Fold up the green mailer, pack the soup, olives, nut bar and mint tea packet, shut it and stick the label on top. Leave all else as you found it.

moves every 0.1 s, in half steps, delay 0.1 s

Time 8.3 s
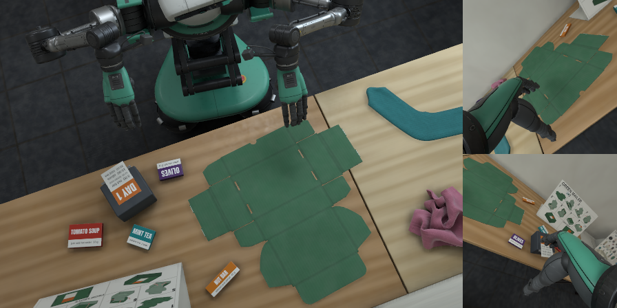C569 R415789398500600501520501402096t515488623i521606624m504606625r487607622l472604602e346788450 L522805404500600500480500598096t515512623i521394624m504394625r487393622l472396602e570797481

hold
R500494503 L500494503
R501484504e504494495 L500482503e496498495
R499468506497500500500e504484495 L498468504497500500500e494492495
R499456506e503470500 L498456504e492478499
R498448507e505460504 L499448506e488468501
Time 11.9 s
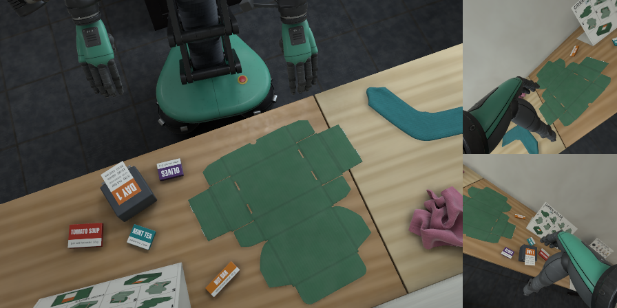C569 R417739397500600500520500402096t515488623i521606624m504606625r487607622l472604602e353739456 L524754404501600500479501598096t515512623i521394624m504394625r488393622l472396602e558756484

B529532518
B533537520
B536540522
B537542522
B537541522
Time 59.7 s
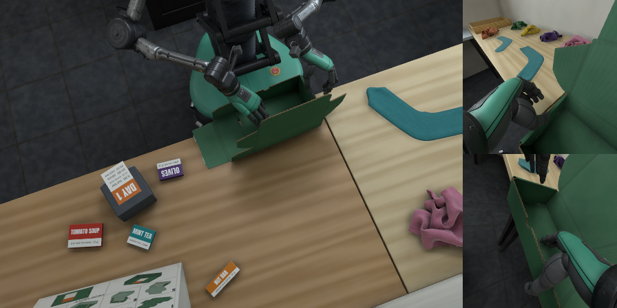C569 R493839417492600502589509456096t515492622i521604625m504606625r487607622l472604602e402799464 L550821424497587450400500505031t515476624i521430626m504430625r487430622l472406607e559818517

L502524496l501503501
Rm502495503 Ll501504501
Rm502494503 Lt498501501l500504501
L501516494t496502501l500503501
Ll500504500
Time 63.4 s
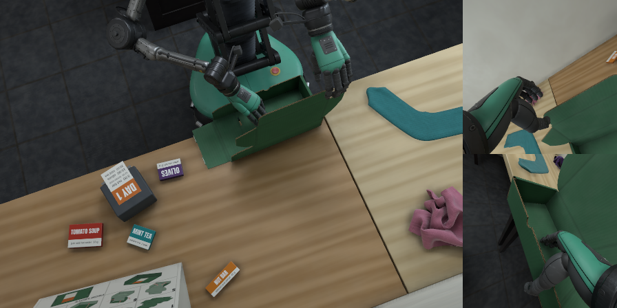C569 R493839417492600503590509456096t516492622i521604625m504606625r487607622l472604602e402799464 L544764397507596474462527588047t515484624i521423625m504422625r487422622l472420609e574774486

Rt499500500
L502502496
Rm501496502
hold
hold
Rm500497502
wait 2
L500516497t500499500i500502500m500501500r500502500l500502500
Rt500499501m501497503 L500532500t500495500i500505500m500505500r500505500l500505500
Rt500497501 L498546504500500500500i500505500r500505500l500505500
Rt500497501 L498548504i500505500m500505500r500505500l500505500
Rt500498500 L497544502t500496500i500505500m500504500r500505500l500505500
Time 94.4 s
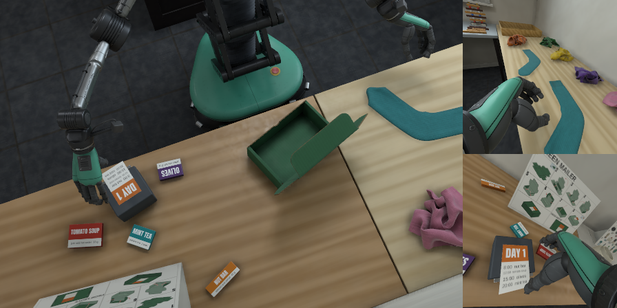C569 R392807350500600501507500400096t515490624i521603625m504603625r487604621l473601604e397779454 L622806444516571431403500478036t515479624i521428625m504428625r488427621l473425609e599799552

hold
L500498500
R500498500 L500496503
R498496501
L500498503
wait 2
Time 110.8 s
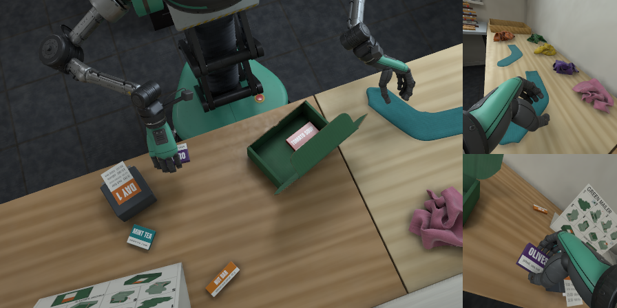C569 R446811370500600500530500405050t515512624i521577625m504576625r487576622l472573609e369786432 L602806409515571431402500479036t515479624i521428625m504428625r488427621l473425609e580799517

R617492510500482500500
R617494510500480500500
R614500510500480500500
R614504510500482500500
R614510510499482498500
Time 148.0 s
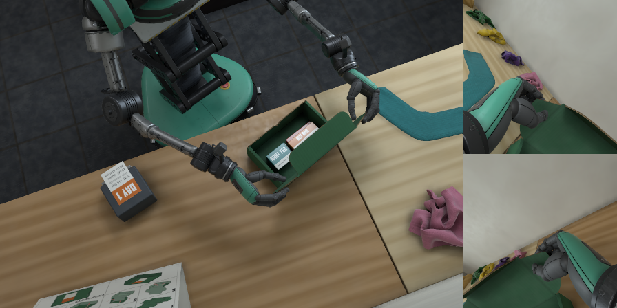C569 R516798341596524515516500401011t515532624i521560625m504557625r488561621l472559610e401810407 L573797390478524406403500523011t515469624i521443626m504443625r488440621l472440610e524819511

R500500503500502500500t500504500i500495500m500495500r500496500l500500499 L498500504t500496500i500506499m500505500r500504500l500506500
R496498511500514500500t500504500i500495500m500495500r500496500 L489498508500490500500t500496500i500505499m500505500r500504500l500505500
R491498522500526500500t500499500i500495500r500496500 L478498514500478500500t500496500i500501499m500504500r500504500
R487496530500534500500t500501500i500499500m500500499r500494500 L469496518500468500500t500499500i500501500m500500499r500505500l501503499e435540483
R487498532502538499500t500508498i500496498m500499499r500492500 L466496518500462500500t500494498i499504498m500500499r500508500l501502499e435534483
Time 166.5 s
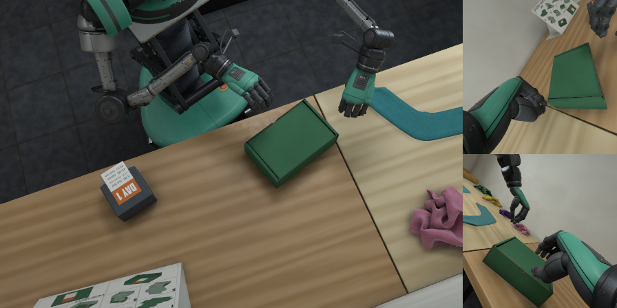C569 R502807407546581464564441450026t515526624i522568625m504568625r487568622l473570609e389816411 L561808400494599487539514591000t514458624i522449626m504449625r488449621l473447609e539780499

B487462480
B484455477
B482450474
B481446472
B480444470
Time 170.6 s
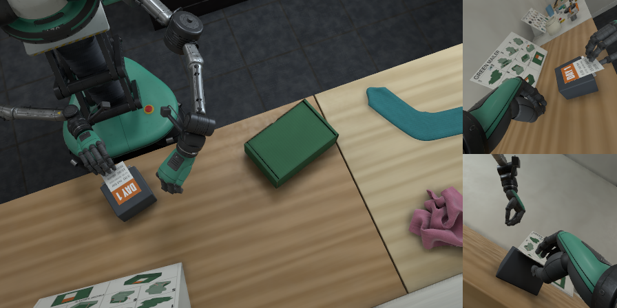C569 R391825366551544426525410464026t515526624i522568625m504568625r487568622l473570609e276826423 L442807350491599489564514576000t514458623i522449625m504449625r488449621l473447609e449780451

R500500500 Lt501497500i499503499
Rt500504500i499495500m500495500r500494500l500495500
hold
Rt500504500i500495500m500495500r500494500l500495500
Rt500503500i500495500m500495500r500494500l500496500
Rt500503500i500495500m500495500r500494500l500496500
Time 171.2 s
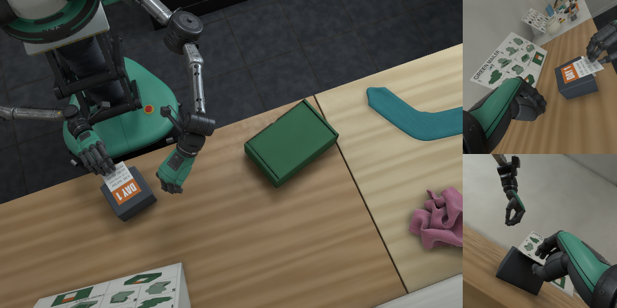C569 R391825365551544426525410464017t515530624i521562625m504562625r487561622l472564609e277826423 L442807350491599489564514576000t514458624i521449626m504449625r488449621l473447609e449780451

Rt500503500i500494500m500495500r500494499l500496500
Rt500504500i500494500m500495500r500494499l500496500 Lt501498499
Rt500504500i500494500m500495500r500494500l500496500
Rt500504500i500494500m500495500r500496500l500496500
Rt500504500m500495500l500495500
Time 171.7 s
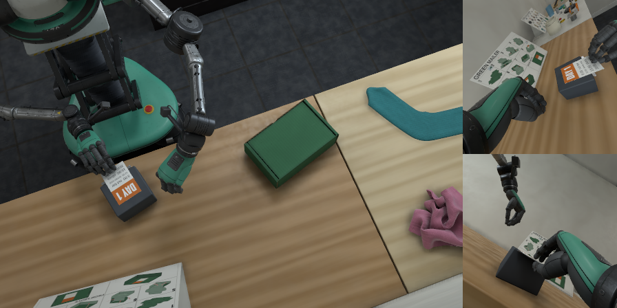C569 R391825365551544426525410464002t515536624i521553626m504553625r487551622l472557609e277826423 L442807350491599489564514576000t514458624i521449625m504449625r488449621l473447609e449780451

Rt500504500l500496500
Rt500503499i500496499m500500499r500496500l500493500
Rt501507498i500495498m500499499
Rt501507497
Rt501509497i499495498m500497499
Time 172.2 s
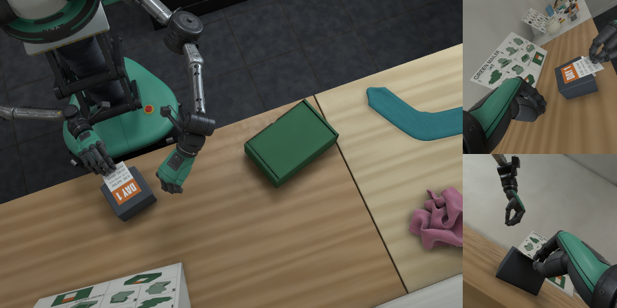C569 R391825365551544426525410464000t515537625i521550626m504552625r487549622l472550609e276826423 L442807350491599489564514576000t514458624i521449625m504449625r488449621l473447609e449780451

Rm500498499
hold
Rr501497499
hold
R497500502
R491496512
R484490525
R476482538
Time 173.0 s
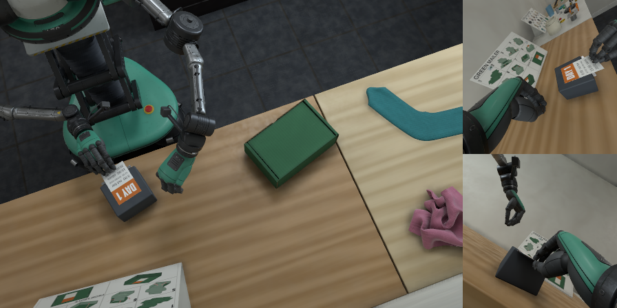C569 R391824366551544426525410464000t515537624i521550626m504551625r487549623l472549609e275826424 L442808350491599489564514576000t514458624i521449625m504449625r488449621l473447609e450780451

R470474547
R471462542499500498500
R473452538498500497500t500506498e472490503
R475440536496500498500e474488499
R478436534496500498500e482490499
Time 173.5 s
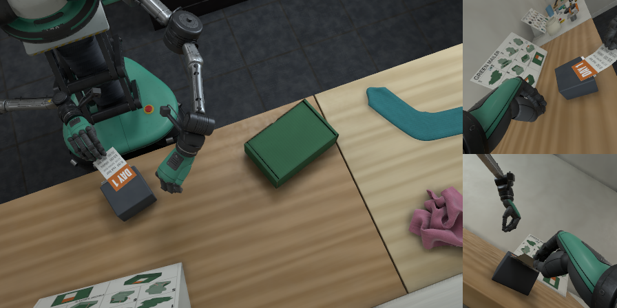C569 R384816376551543426524410465000t515539624i521550625m504551625r488546621l472549609e268825426 L442807350491599489564514576000t514458624i521449625m504449625r488449621l473447609e449780451

R498454511496504498500e509502496
R526474481499508498500e542510489
R554484452499514498500e578516481
R572482439497516500500e600512477
R580480433497518500500e614506475
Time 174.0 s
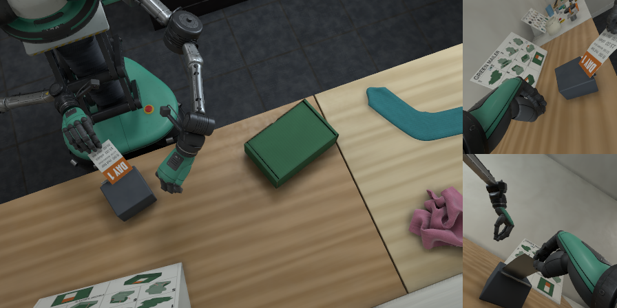C569 R387807375548541422521409465000t515539624i521550625m504551625r488546621l472549609e275826424 L442807350491599489564514576000t514458624i521449625m504449625r488449621l473447609e449780451

R581478432496520498500e618496477
R580478433498518497500e614486480
R575480437499516498500e607478483 Lt501498499
R559484449499514498500e583476488
R541488465497510500500
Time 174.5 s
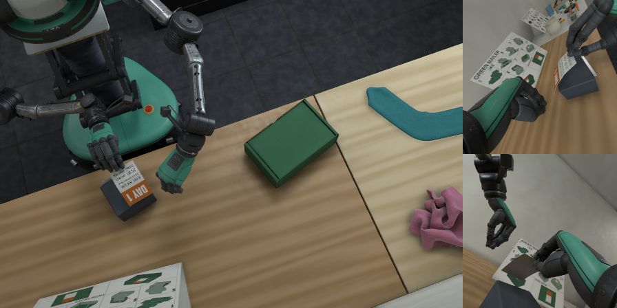C569 R406802358536538415515408465000t515539624i521550625m504551625r488546621l472549609e303824419 L442807350491599489564514576000t514458624i521449625m504449625r488449621l473447609e449780451

R521494482 Li500502499
R508498494
hold
hold
hold
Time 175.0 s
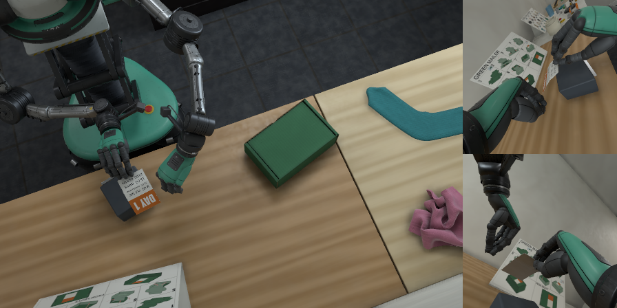C569 R412801353532537413513407465000t515539624i521550625m504551625r488546621l472549609e310822418 L442807350491599489564514576000t514458623i522449625m504449625r488449621l473447609e449780451

B501503502
B504510507
B508522515
B513535523
Rm500497499 B517547531
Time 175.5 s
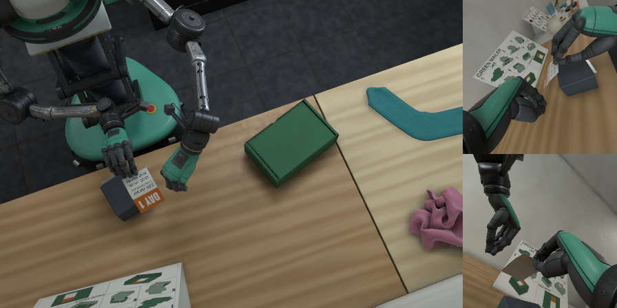C569 R420800355535537414513407465000t515539624i521550625m504551625r488546621l472549609e321822417 L450807352492599489562513577000t514458623i522449625m504449625r488449621l473447609e459780455

B520555537
B521561541
Li499503500 B522565543
Lt501497500 B522566544
B522564544
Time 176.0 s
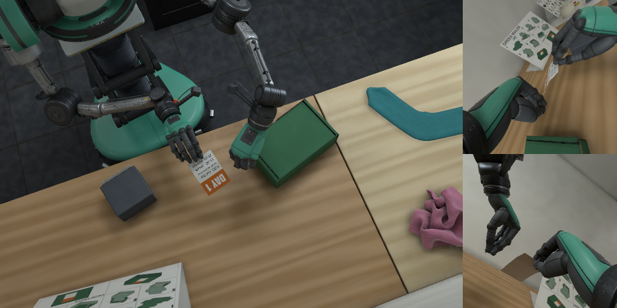C569 R465801366544537419518407467000t515539624i521550625m504551625r488546621l472549609e355822416 L495807368493599488552514584000t514458623i521449626m504449625r488449621l473447609e488780469

B521560542
B519554537
B516546531
B512535524
B508523516
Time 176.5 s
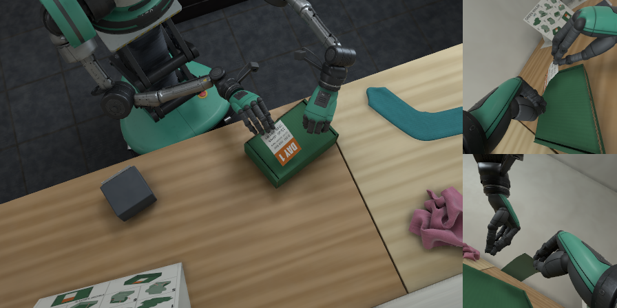C569 R512801387555537425522407470000t515539624i521550625m504551625r488546621l472549609e396822421 L542808392494599487540514591000t514458624i521449626m504449625r488449621l473447609e520780491

B504511507
Lt501498499i500503499
hold
hold
Lt501497499
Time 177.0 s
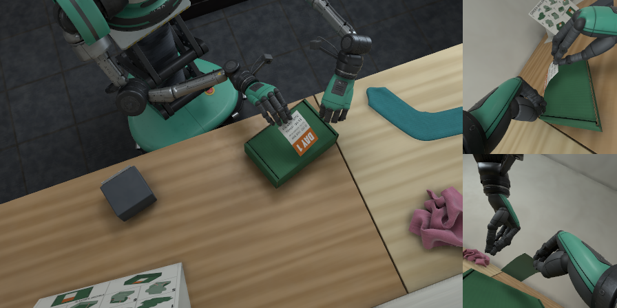C569 R521801391557537427523407471000t515539624i521550625m504551625r488546621l472549609e405822422 L550807398495599487537514592000t514458624i521449626m504449625r488449621l473447609e527780497

hold
hold
hold
hold
R502514499500508500500
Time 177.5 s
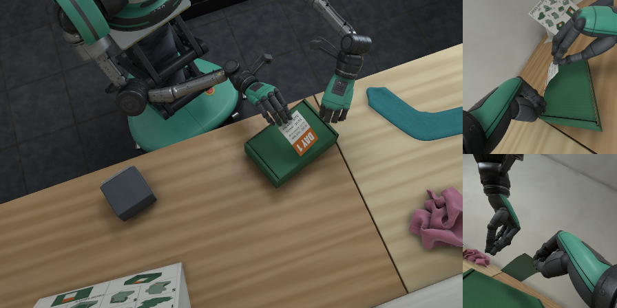C569 R521801392557537427523407471000t515539624i521550625m504551625r488546621l472549609e405822422 L551807398495599487537514592000t514458624i521449626m504449625r488449621l473447609e527780497

R503532498500514500500 L499500498
R501546502504516502500 L486504488
R495548506505514504500 L469510476
R491544512509508506500 L450518463
R488540514510504507500 L439524455
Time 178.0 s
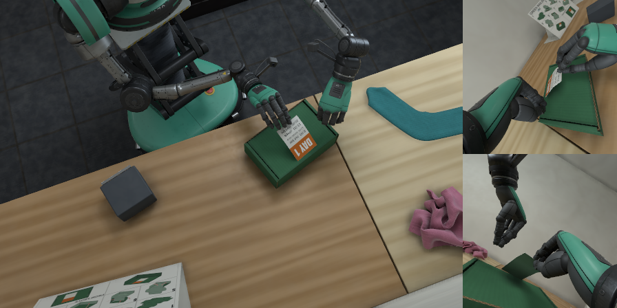C569 R520810392549540422521408466000t515539624i521550625m504551625r488546621l472549609e407823428 L547809395494599487537514592000t514458624i521449626m504449625r488449621l473447609e525781494

R488534514514502509500 L435528459
R490534513514500509500 L436532468
R493532510514500509500 L442534479
R493526508512500506500t499505499i500496499m500497498 L449534485
R495514504508500504500 L467534492
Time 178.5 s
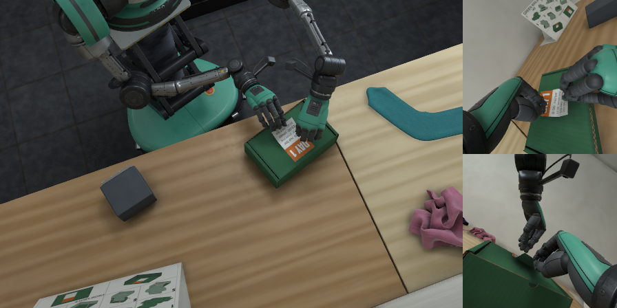C569 R518819395544552427527415456000t515539624i521550626m504551625r488546621l472549609e405826431 L532817386495599487537514592000t514458624i521449626m504449625r488449621l473447609e522787492

R498506501 L484532499
L494530502
Rt500507498 L498524504
L500520503t502491497i499506498m500502499
Rt500509497m501499500r500498499 L498518501t504476488i499515493m501507496
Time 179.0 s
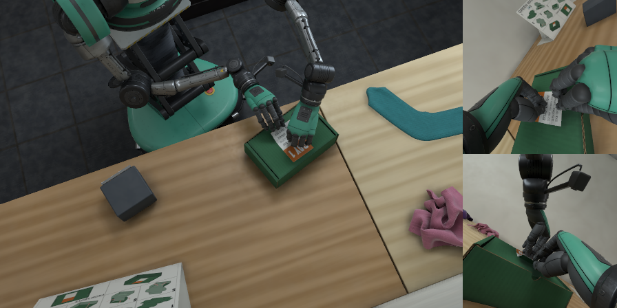C569 R518821395544554428528416454000t514537625i521549625m504549624r488547622l472549609e405826432 L529822386495599487537514592000t513457623i521449626m504449625r488449621l473447609e522790493

Lt507464478i498523488m501511494
Rm500499500 Lt507464477m501511494
Lt506470480i494514491
Li497517490
hold
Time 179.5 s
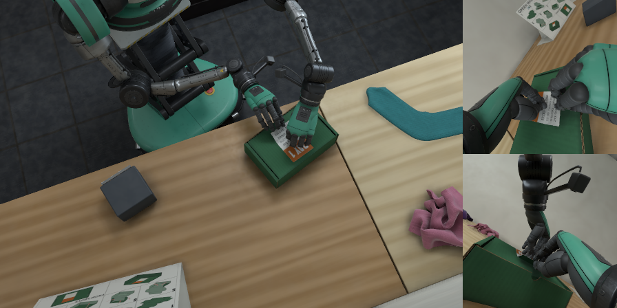C569 R518821396544554428528416454000t514538624i521549625m504549624r487548622l472549609e405826432 L528823386495599486537515592000t514449620i521455623m506449623r488449621l473447609e522790493

R499498498t500504499i500499500r501498499 L501514502
R499494498t500499500i500501500m501500500r500499500 L501518502
R500492497m500501500r500501500l500501500 L503518500
R500492497t500498500i500503501m500502500r499503501l500502500 L503520500503502500500t505476485i498513493m499508497
R502492499t499498500i500507502m500503500r500504500l500503500 L503520498t503484490i499509496m498506499
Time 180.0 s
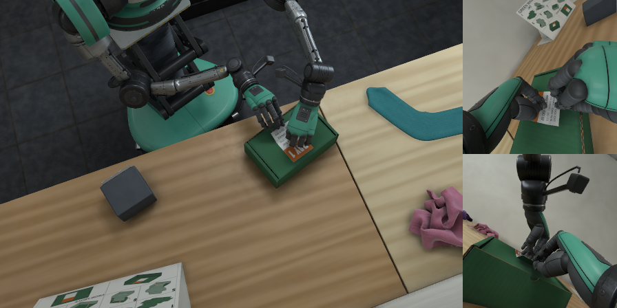C569 R517820395544554428528416454000t515536625i521547624m504549624r487547622l472549609e405826432 L528823386495599486537515592000t514449620i521455623m506449623r488449621l473447609e522790493

R502492499t499498499m500504500r500504500l500504500 L505518496t502491495i500505499m498503501
R500492500t499492499i500513500m500511500r500514501l499510500 L505520496t500500499i500499501m499500502
R495494506t500491499i500515501m500512501r500511500l500513500 L506520498t498508502i500493503m499497503
R491498512t501495500i500511499r501508499e493502498 L506520498
R491502514t501500501r501506499l500507500 Lt498506501m499496503
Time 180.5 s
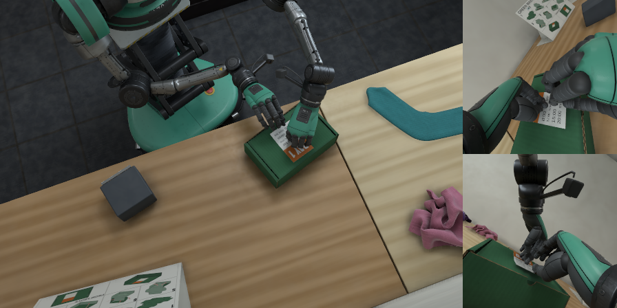C569 R516818396544554428528416454019t514527624i521561626m504562625r487561622l472562609e404827431 L528823385495599486538515591000t514451620i523455624m503451623r488449621l473447609e521790492

R490502513i500502499m500502500l501504500 Li502495502
R490502513r500503500 L507520500t498506501
R491502514t500501500
R492502513 Lt497506501i502494502
R494502509 Lt497506501i503494502
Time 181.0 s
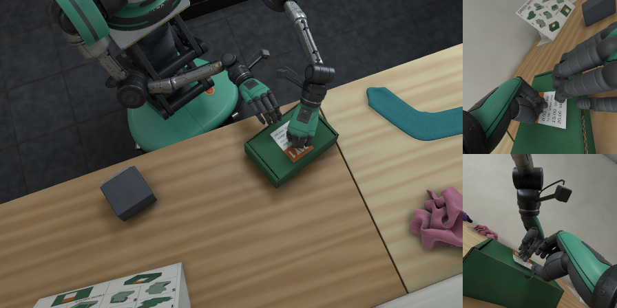C569 R514818400544554428528416454021t515529625i521565625m504565625r488565622l473567609e402828432 L528823385495599486538515591000t513452619i523455624m503452623r488449621l473447609e521790491

Lm499495504
Lt496506501
Li503493502
Lt496506501m498494504
hold
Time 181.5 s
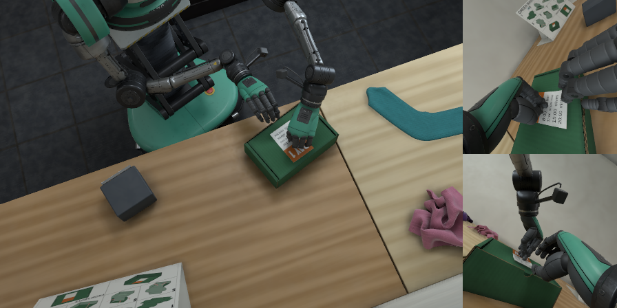C569 R513818401544554428528416454021t515529625i521565625m504565625r488565621l473567609e402828433 L528823385495599486538515591000t513453619i524455624m503452623r488449621l473447609e521790491

Lt496506501
R505502496
R505504496
R505504496
hold
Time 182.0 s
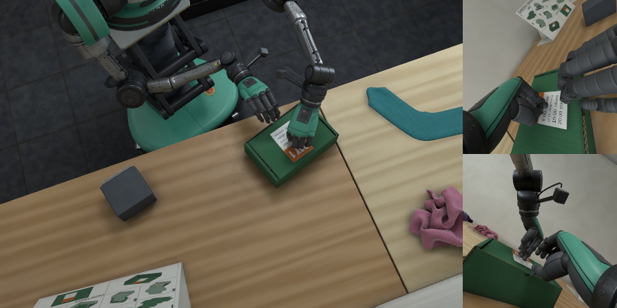C569 R513818401544554428528416454021t515529625i521565625m504565625r488565621l473567609e402828433 L528823385495599486538515591000t513453618i524455624m503453623r488449621l473447609e521790491

Lm498493505
hold
R501500502 L506518501
R491496512 L505502504e505492504
R478490524 L502486509m498492505
R453482510505496504500 L486480528
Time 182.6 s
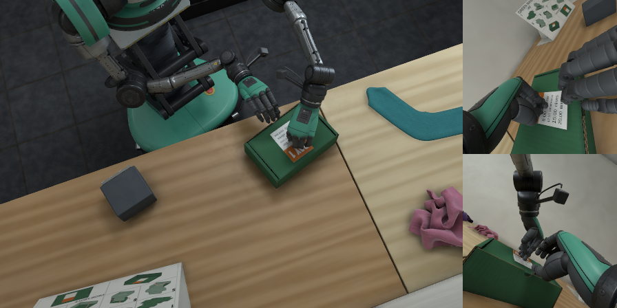C569 R512818403544554429528416454021t515529625i521565625m504565625r488565621l473567609e400829433 L529822385495599487538514591000t513454618i524455624m502451624r488449621l473447609e522788492

R429472485509492506500e434512475 L466484548
R417470459510488507500e419506458 L461500554t502488496i500502499m500504498
R420474450510488507500e419498455 L467514542t505472487i498511495m501510494
R438482454510490507500 L480524523t507466480i497516491m502512493
R458488467506494505500 L494528509t505474485i498509495m502510494
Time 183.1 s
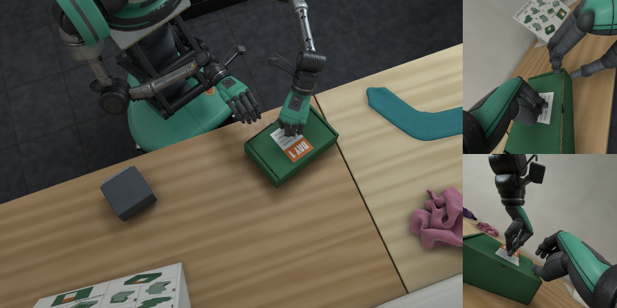C569 R495812397547562437536421450021t515529625i521565625m504565625r488565621l473567609e383830425 L522822395495599487538514591000t512447616i523458622m501447626r488449621l473447609e526792504

R478494484502496503500 L501520502t503489495i500504498m502506497
L503514500t502500502i504501499m501503500
R500500497 L506498495t501508506i505498500m501501501
L514482485t499515508i502492502m501499502
L533478460t498518509i503490504m500498502
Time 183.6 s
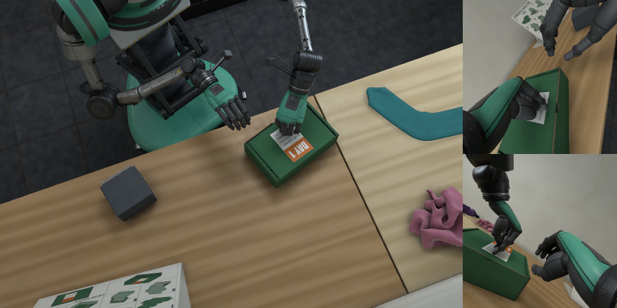C569 R491810394547564439539423450021t515529625i521565625m504565625r488565621l473567609e380830423 L522822395495599487538514591000t513440614i523458621m502449625r488449621l473447609e526792503

L548484437i502492503
L552498429
L547508435m500499500
L530518460m501499500
L512526483499498498500
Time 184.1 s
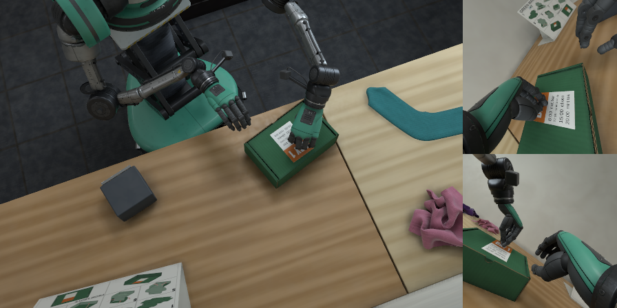C569 R491810394547564439539423449021t515529625i521565625m504565625r488565621l473567609e380830423 L532821382494599488538514591000t513449620i525450624m502449626r488449621l473447609e519786487

L504522499
L504520502i500501500
Lm499498502
Lm499498502
Lt498505501i499500500m499497502
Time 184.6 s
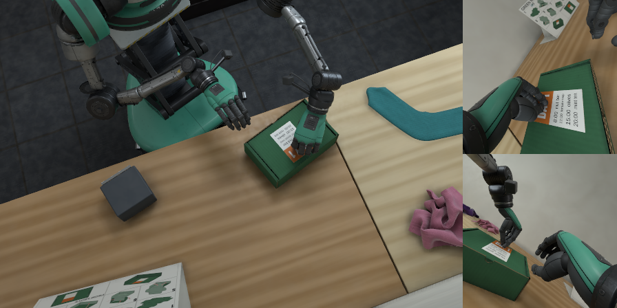C569 R491810394547564439539423450021t515529625i521565625m504565625r488565621l473567609e380830423 L533822379495599486538515591000t513453622i526450625m503450624r488449621l473447609e518786484

hold
Lt498505501
R497496502t500495499i500505500m500505500r500505500l500505500 L505508504t498509502i500498501m498493504r499496501l499497501
R488486511503500500500t500489499i500510500m500510500r500510500l500511500 L505488504t497528505i501479504m497476507r499481505l496484502
R475474506505500504500t500485500i500515500m500515500r500512500l500515500 L516464515t497548504i501455503m497452506r499459504l496461498
R458462481513500510500t500483500i500517500m500517500r500514500l500517500 L531444539t498550498i500451498m497450500r499451498l500459494e530478533
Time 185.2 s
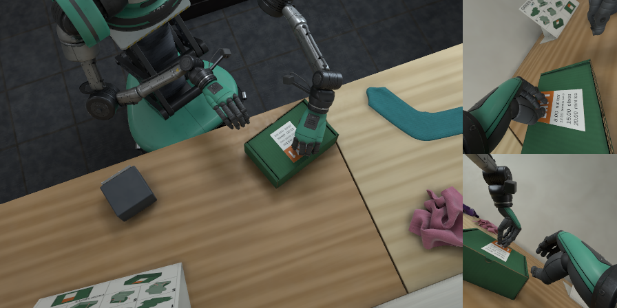C569 R489809395547565440539424449035t515522624i521572625m504572625r488572622l473575609e379830424 L533821380495599487538514592019t511470625i526437628m500435630r486437625l470437611e518785484

R447458452519500516500t500482500i500517500m500517500r500516500l500513499 L548436564t502535495i499465495m502468496r501465495l503468491
R445458439522500516500t500482500i500517500m500517500r500518500l500511497e488472457 L559442579t503516496i497485496m504485495l502485494
R454468442521500514500t500482499i500516500m500517500r500519500l500512495 L563448581t503505499l501493496
R465476453517500512500t500485499i500511500m500515500r500516500l500511495 L563450581t502501500i497499500m502498499
R478486471512500509500i500507499r500510500 L554456569m501500500
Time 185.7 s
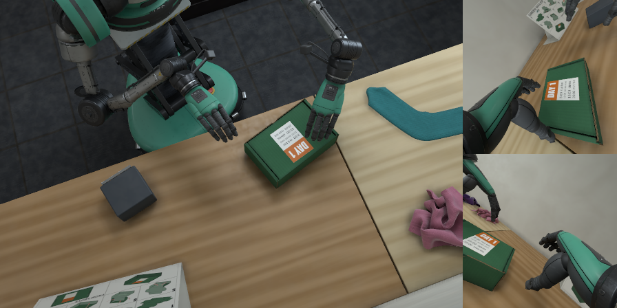C569 R476800383538579452548439437095t515492624i521602625m504602625r488602622l472599605e376825415 L548805399495599487537514592096t513513622i523394624m503392626r487394622l472398603e528781499

R489492488i500504499l500504498 L541466555m500501500l500498499
L525478534t501499500
L512488516
Rl500501499 Li499499499m501501499
Lt501500500
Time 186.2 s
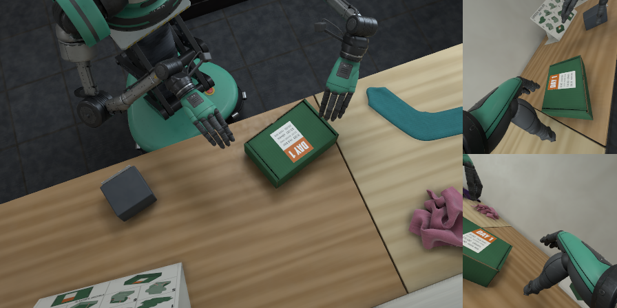C569 R475799381536581454549441436096t515488623i521606624m504606625r488607622l472603603e376824414 L554800407495599487538514592096t515512623i522396625m503393626r487394622l472396602e530779503

hold
Rl500499501
hold
Rl500499501
R497498500l500501500
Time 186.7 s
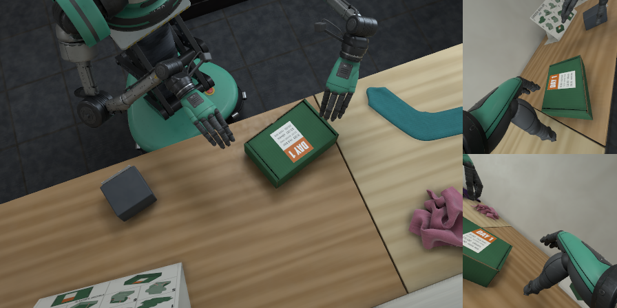C569 R475799381536581454549441436096t515488623i521606624m504606625r488607622l472603603e376824414 L554800407495599487538514592096t515512623i521399626m504394625r487394622l472396602e530779503

hold
hold
hold
hold
hold
